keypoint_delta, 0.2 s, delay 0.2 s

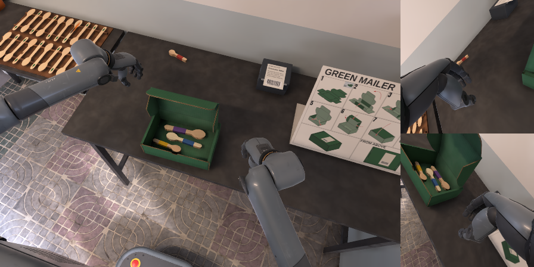R 154 743 301, 0 100 0, -18 0 98, 30, tips 16 23 124, 26 70 125, 6 70 125, -15 70 121. L -245 754 628, 1 100 0, -61 1 -79, 30, tips 17 -24 124, 26 -70 125, 6 -70 124, -15 -70 121. Base. Camera 1659, 0 88 47, 100 0 0

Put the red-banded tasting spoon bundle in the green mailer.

R500500500501500495500500504t501499500i500500500m500500500r500500500 L507504512497500502498500501t500500500i500500500m500500500r500500500
